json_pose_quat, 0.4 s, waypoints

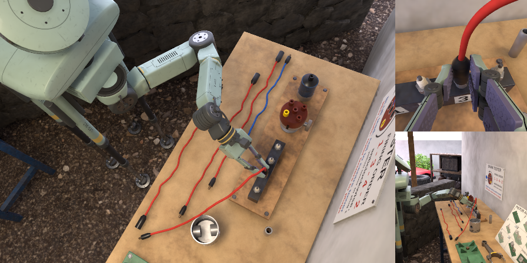R 795 -12 118, 82 -15 -55, -18 -98 -1, 20. Camera 860 -307 1145, -28 28 -92, 87 48 -11
{"arm": {"position": [0.795, -0.012, 0.118], "rotation": [0.041, 0.877, -0.081, 0.472], "gripper": 0.020}}

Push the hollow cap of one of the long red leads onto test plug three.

{"arm": {"position": [0.794, -0.013, 0.121], "rotation": [0.040, 0.878, -0.081, 0.469], "gripper": 0.011}}
